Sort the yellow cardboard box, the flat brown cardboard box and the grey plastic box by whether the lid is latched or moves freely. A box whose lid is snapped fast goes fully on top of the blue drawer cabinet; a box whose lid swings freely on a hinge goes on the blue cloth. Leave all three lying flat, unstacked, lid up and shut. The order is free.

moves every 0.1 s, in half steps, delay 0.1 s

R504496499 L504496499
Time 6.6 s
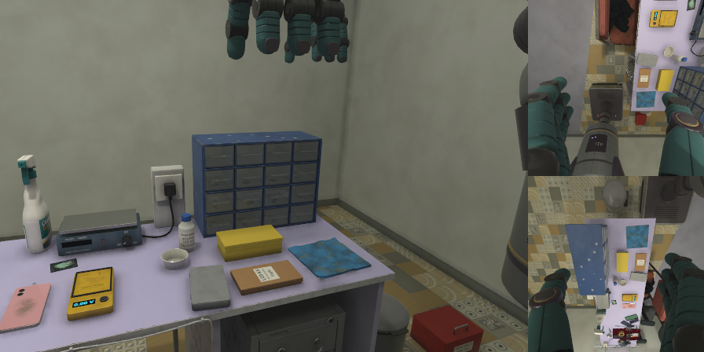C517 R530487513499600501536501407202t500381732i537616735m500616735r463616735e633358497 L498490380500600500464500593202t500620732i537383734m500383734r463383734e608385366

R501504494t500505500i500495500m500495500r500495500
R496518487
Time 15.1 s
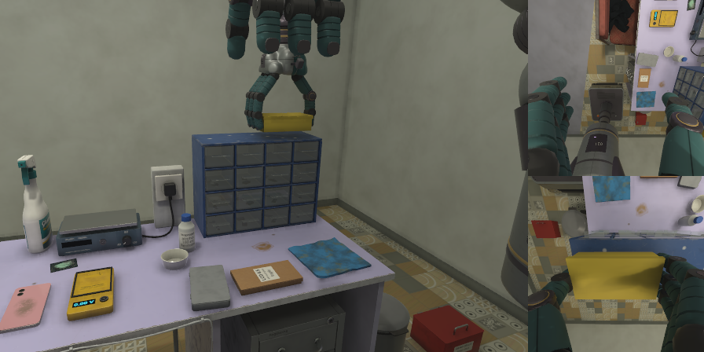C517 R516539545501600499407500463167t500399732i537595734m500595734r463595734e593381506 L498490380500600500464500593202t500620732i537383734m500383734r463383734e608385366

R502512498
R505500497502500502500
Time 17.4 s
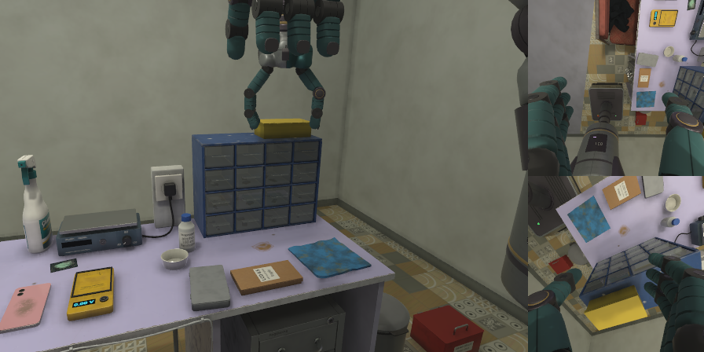C517 R514534505500600501400500509142t500409732i537579734m500579734r463579734e597372491 L498490380501600500464501593202t500620732i537383734m500383734r463383734e608385366

R496554402498536500500t500510500i500495500m500495500r500495500
R492562410498536502500t500510500i500495500m500495500r500495500
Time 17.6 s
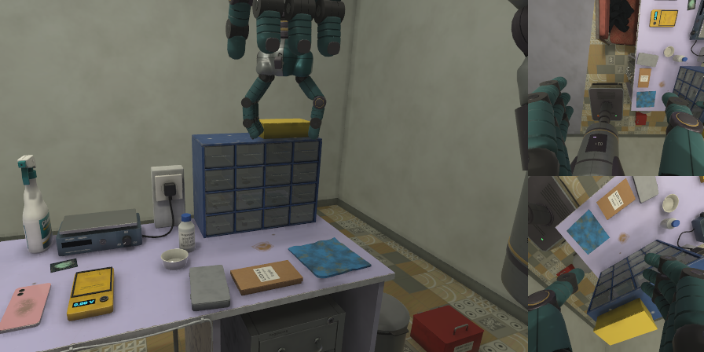C517 R513539494501600501403500523129t500415732i537571734m500572734r463572734e593373487 L498490380501600500464501593202t500620732i537383734m500383734r463383734e608385366

R493568416498536502500t500510500
R495572420500538502500t500511500
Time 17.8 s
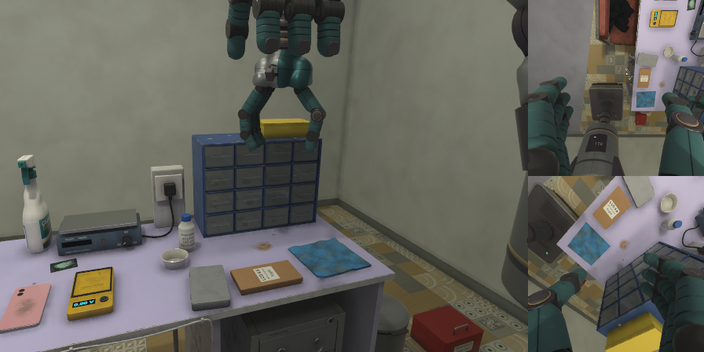C517 R512547485501600501407500537122t500420732i537570734m500570734r463570734e587375481 L498490380500600500464500593202t500620732i537383734m500383734r463383734e608385366

R494576424500538502500t500501500i500498500m500498500r500498500
R491580428500536502500t500499500i500499500r500499500
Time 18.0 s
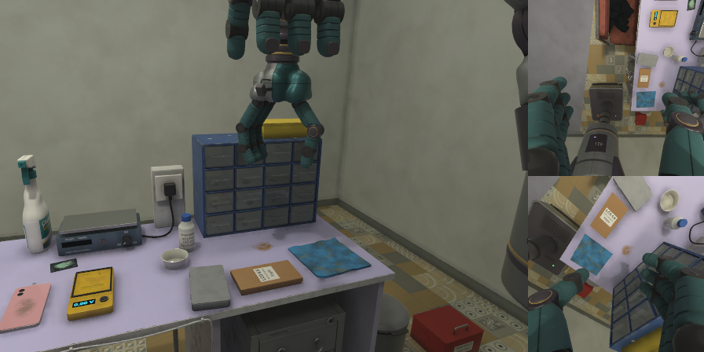C517 R511555477501600501413501550115t500426732i537568734m500569734r463569734e581379475 L498490380500600500464500593202t500620732i537383734m500383734r463383734e608385366

R490586434500536502500t500503500
R490590436499536504500i500498500m500498500r500498500
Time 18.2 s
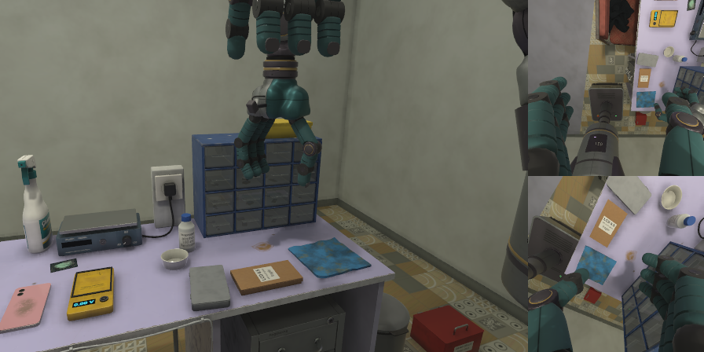C517 R509564470502600501421501561115t500424732i537568734m500568734r463568734e574384468 L498490380500600500464500593202t500620732i537383734m500383734r463383734e608385366

R492592438499536504500t500502500i500501500m500499500r500499500
R491592440499536504500t500501500i500499500
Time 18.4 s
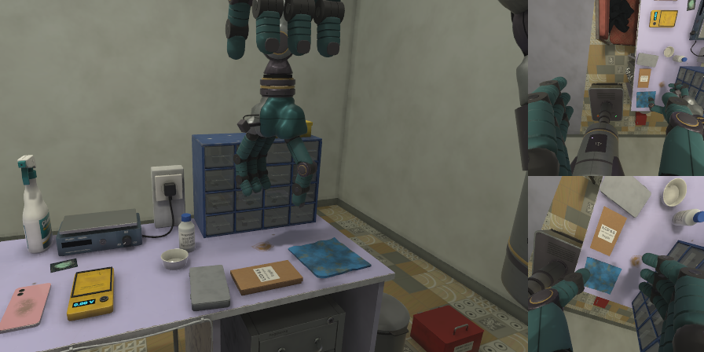C517 R508574463502600501430501572112t500428732i537567734m500567734r463567734e568390461 L498490380500600500464500593202t500620732i537383734m500383734r463383734e608385366

R493594442499534504500t500502500i500501500m500501500r500501500
R493596444499532506500
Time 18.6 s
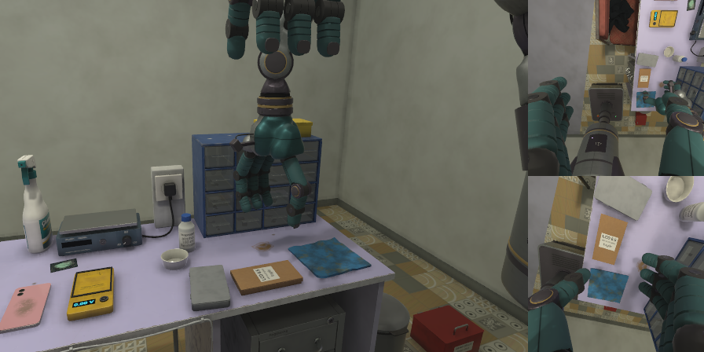C517 R507584457502600501441500581111t500428732i537567734m500567734r463567734e562398455 L498490380500600500464500593202t500620732i537383734m500383734r463383734e608385366

R492596450499530506500
R495592457497528504500
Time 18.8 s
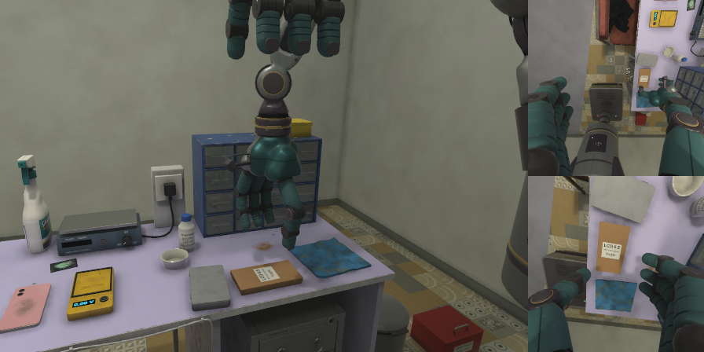C517 R506595451502600501451500587111t500429732i537567734m500568734r463568734e556406448 L498490380500600500464500593202t500620732i537383734m500383734r463383734e609385366

R497582469497520504500
R499568482499512506500
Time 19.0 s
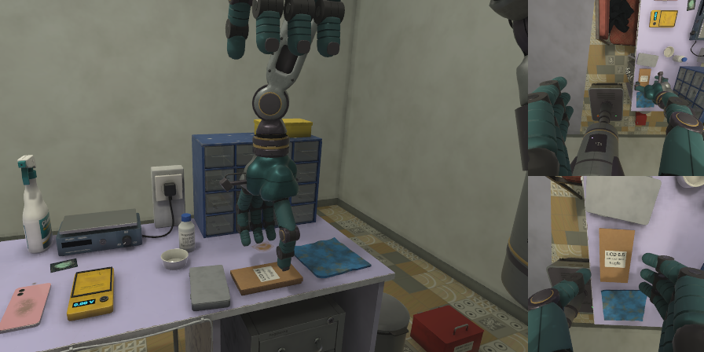C517 R505605447502600501460500592110t500429732i537567734m500568734r463568734e552415444 L498490380500600500464500593202t500620732i537383734m500383734r463383734e609385366

R499544492499506506500
R503524496
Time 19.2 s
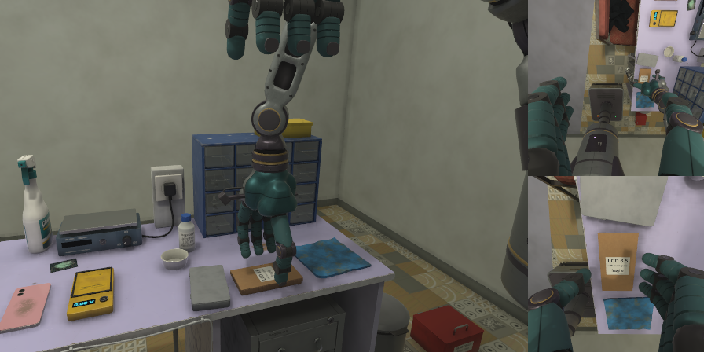C517 R505612445501600501463500593110t500429732i537567734m500568734r463568734e549422441 L498490380500600500464500593202t500620732i537383734m500383734r463383734e609385366

R502508500
hold
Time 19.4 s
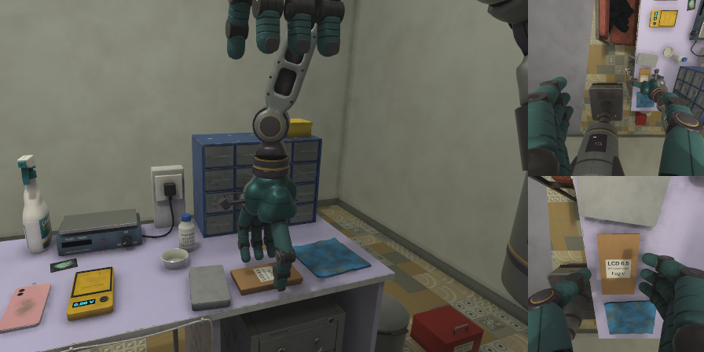C517 R505614445501600501464500593110t500429732i537567734m500568734r463568734e548424441 L498490380500600500464500593202t500620732i537383734m500383734r463383734e609385366

hold
hold
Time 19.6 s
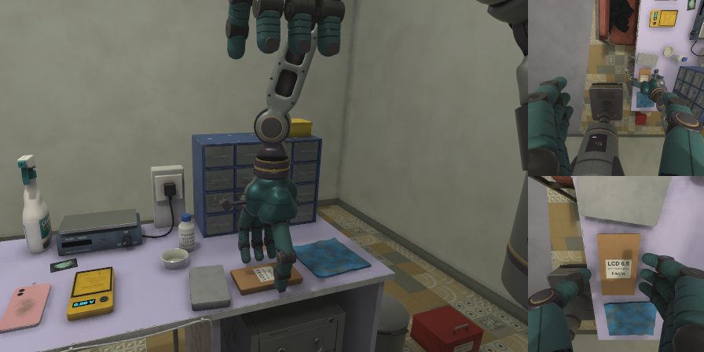C517 R505615445500600500464500593110t500429732i537567734m500568734r463568734e548424442 L498490380501600500464500593202t500620732i537383734m500383734r463383734e608385366

R500498500
R498502502
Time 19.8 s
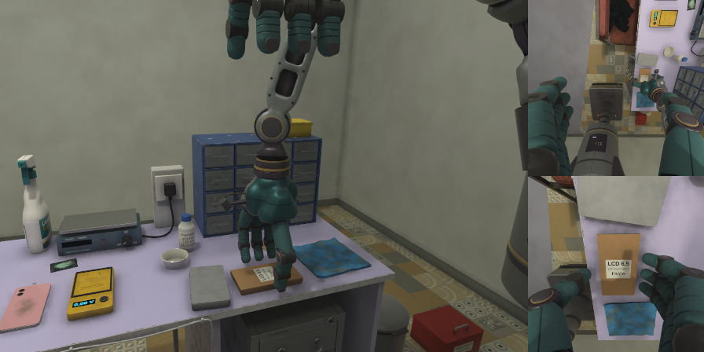C517 R505615445500600500464500593110t500429732i537567734m500568734r463568734e548424442 L498490380501600500464501593202t500620732i537383734m500383734r463383734e608385366

R497504504
R497504506
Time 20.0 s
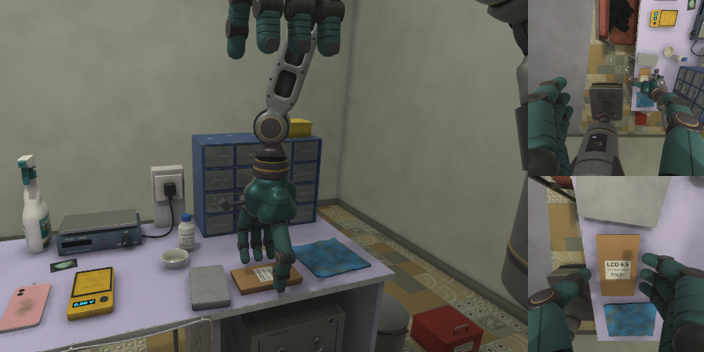C517 R504615445500600500464500593110t500429732i537567734m500568734r463568734e548425442 L498490380501600500464500593202t500620732i537383734m500383734r463383734e608385366

R495504505498500500500t500501500i500499500m500499500r500499500
R497506504
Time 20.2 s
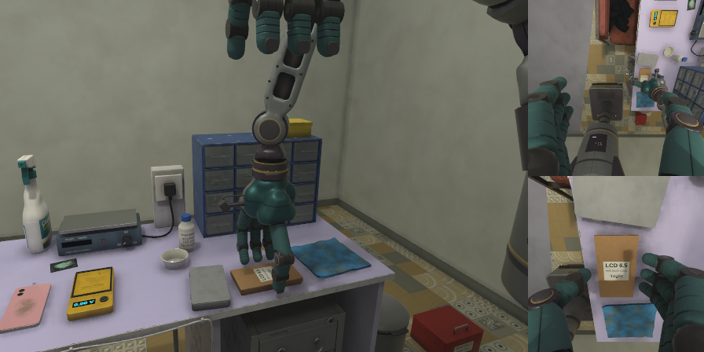C517 R504616446500600500464500593110t500429732i537567734m500568734r463568734e547426443 L498490380501600500464500593202t500620732i537383734m500383734r463383734e608385366

R500506500t500504500i500498500m500498500r500498500
R502506498t500503500i500497500m500497500r500497500
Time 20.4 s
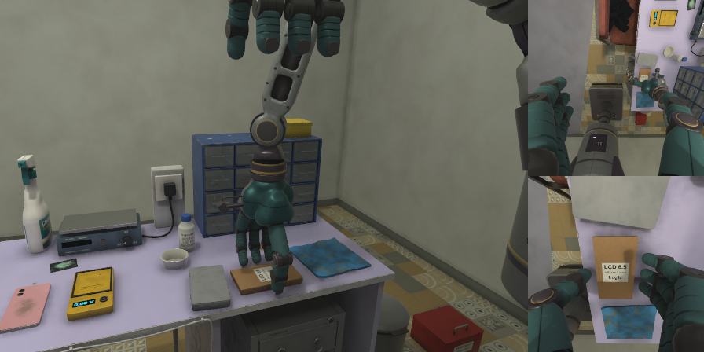C517 R503617446501600499464501593110t500430732i537567734m500567734r463567734e546427444 L498490380501600500464500593202t500620732i537383734m500383734r463383734e608385366

R502506498i500498500m500498500r500498500
R504508501
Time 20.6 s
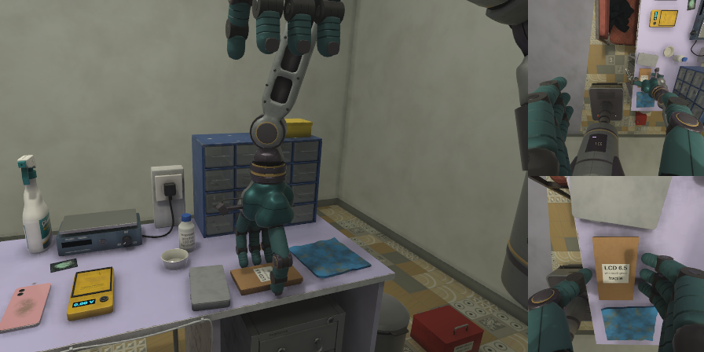C517 R503618446500600499464501593106t500432732i537565734m500566734r463566734e546428444 L498490380501600500464501593202t500620732i537383734m500383734r463383734e608385366

R502508500t500502500i500499500m500499500r500499500
R502496498t500506499i500497500m500497500r500497500
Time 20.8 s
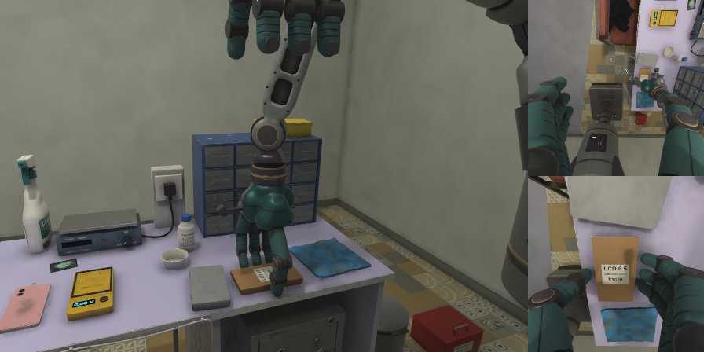C517 R503619446500600500464500593105t500432732i537564734m500565734r463565734e546429444 L498490380501600500464500593202t500620732i537383734m500383734r463383734e608385366

Rt500510499i500495500m500495500r500495500
Rt500510499i500495500m500494500r500494500
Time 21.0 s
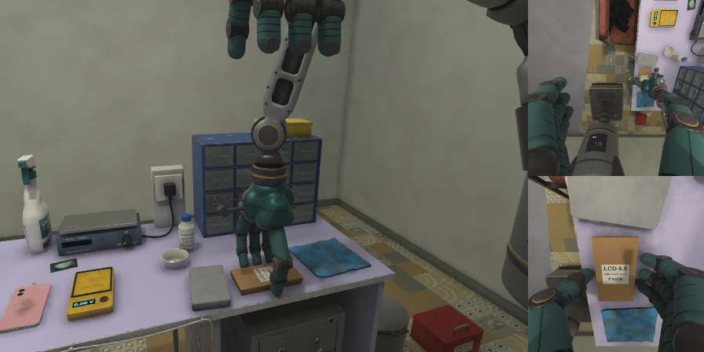C517 R503619446500600500464500593100t500435732i537563734m500563734r463564734e546429443 L498490380501600500464501593202t500620732i537383734m500383734r463383734e608385366

Rt500508500
Rt500508500i500493500m500494500r500493500
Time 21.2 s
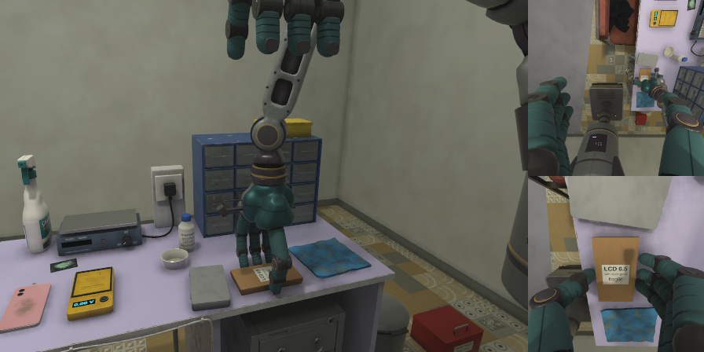C517 R503619446500600500464500593091t500441731i537560734m500560734r463560734e546429444 L498490380501600500464501593202t500620732i537383734m500383734r463383734e608385366

Rt500508500i500493500m500494500r500493500
Rt500500501i500500501m500500501r500500501
R502494500t500504500i500499500m500499500r500499500
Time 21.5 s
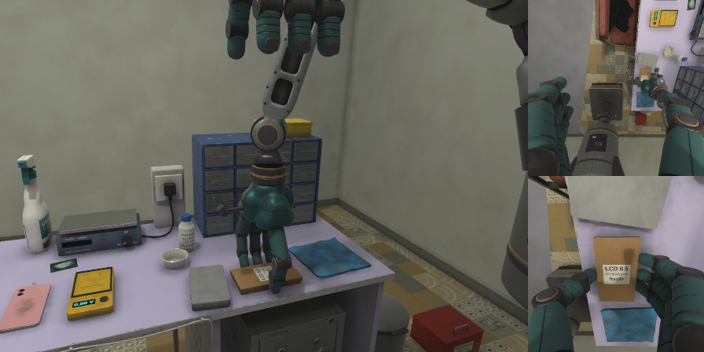C517 R503619446500600500464500593086t500443732i537558734m500558734r463558734e546429444 L498490380501600500464501593202t500620732i537383734m500383734r463383734e608385366

Rt500509499i500498500m500497500r500497500
Rt500512498i500495499m500495499r500495499
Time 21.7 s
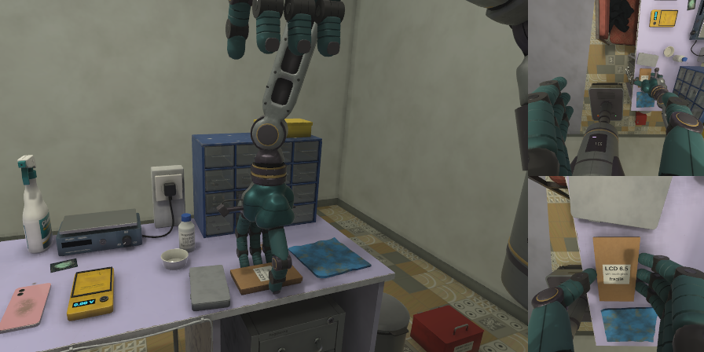C517 R503619446500600499464501593088t500442732i537558735m500558735r463558735e546429444 L498490380501600500464500593202t500620732i537383734m500383734r463383734e608385366

Rm500495499
Rt500511498i500494499m500493499r500493499
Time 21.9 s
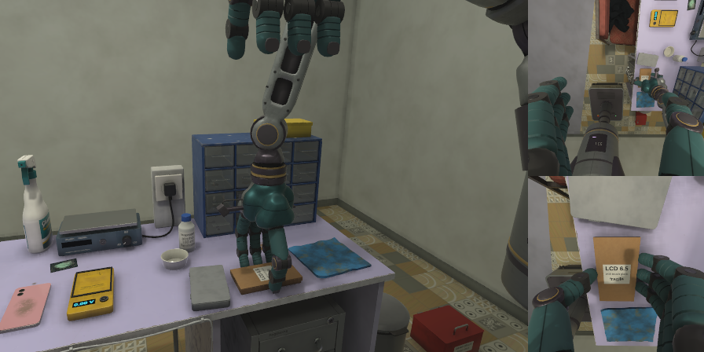C517 R503619446500600499464501593086t500444732i537558735m500558735r463558735e546429444 L498490380501600500464501593202t500620732i537383734m500383734r463383734e608385366

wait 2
R502480498
R502462502
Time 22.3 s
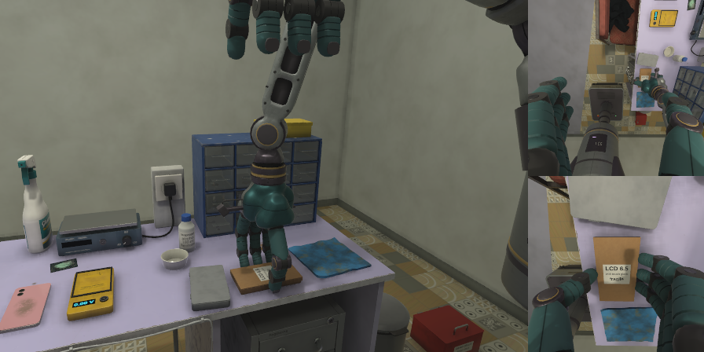C517 R503619447500600499464501593085t500444732i537558734m500558734r463558735e546429444 L498490380501600500464501593202t500620732i537383734m500383734r463383734e608385366

R494432511
R491412521
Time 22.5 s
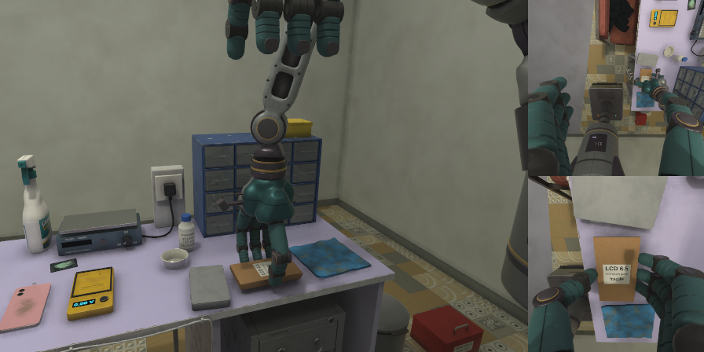C517 R503614447500600499464500593085t500444732i537558734m500558734r463558735e547426444 L498490380501600500464501593202t500620732i537383734m500383734r463383734e608385366

R481398529
R480396537
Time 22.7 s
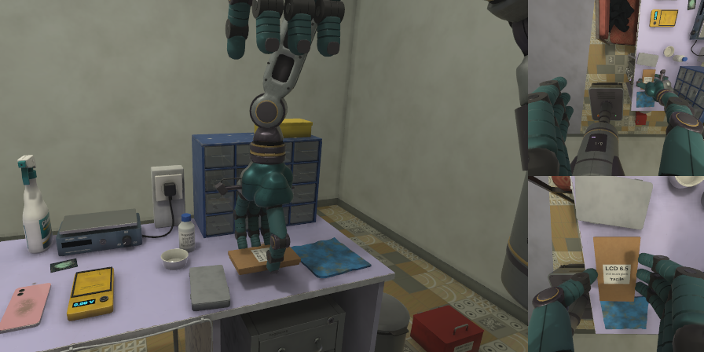C517 R501605449499600499464500593085t500444732i537558734m500558734r463558735e550419446 L498490380501600500464501593202t500620732i537383734m500383734r463383734e608385366

R475396543
R475398543
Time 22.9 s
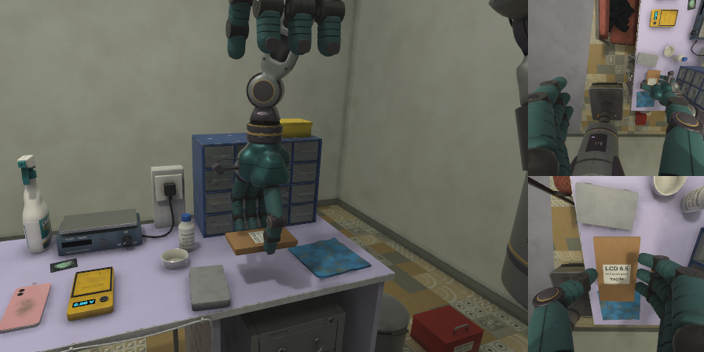C517 R499594454499600499464500593085t500444732i537558734m500558734r463558735e553411448 L498490380501600500464501593202t500620732i537383734m500383734r463383734e608385366

R475400545
R473400544
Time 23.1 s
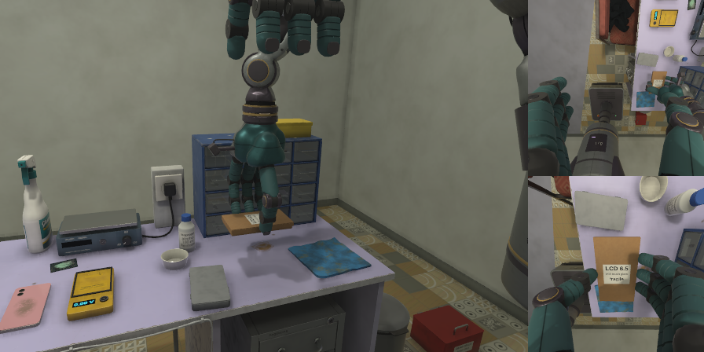C517 R496584458499600499464501593085t500444732i537558734m500558734r463558735e557405451 L498490380501600500464501593202t500620732i537383734m500383734r463383734e608385366

R472400546
R472402548
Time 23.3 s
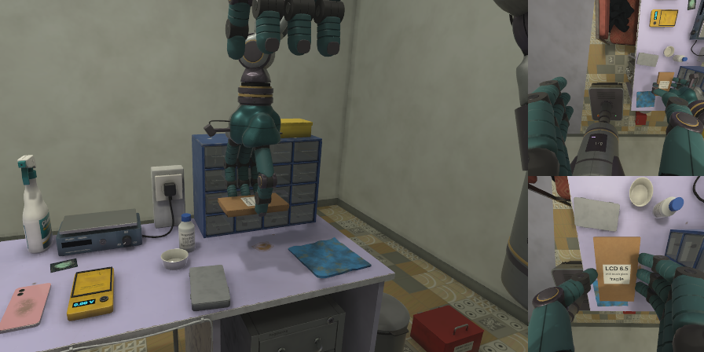C517 R493574463499600499464501593085t500444732i537558734m500558734r463558735e561399454 L498490380501600500464501593202t500620732i537383734m500383734r463383734e608385366

R471404552
R473406554
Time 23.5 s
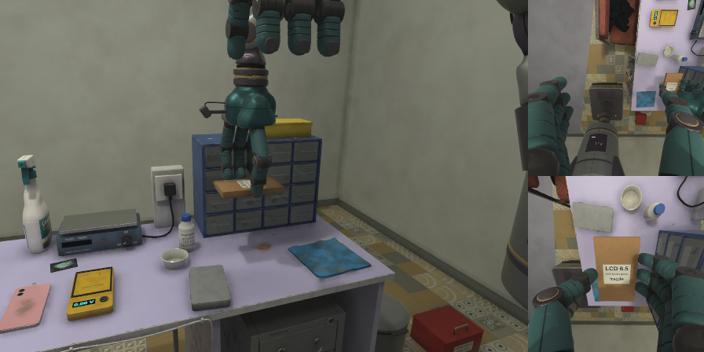C517 R490564469500600499464501593085t500444732i537558734m500558734r463558735e564395457 L498490380501600500464501593202t500620732i537383734m500383734r463383734e608385366

R472408560
R471410564
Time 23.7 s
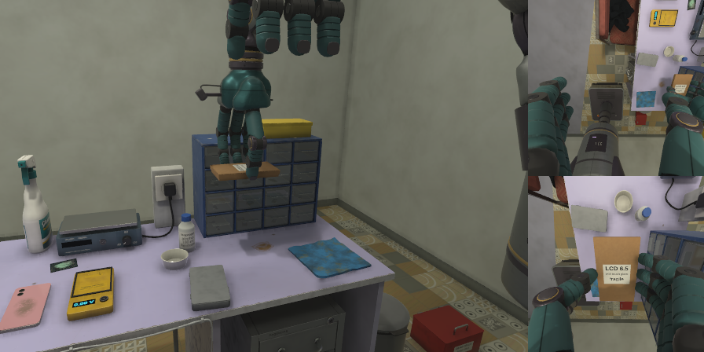C517 R487555474500600499464501593085t500444732i537558734m500558734r463558735e567391460 L498490380501600500464501593202t500620732i537383734m500383734r463383734e608385366

R472416571
R472422574
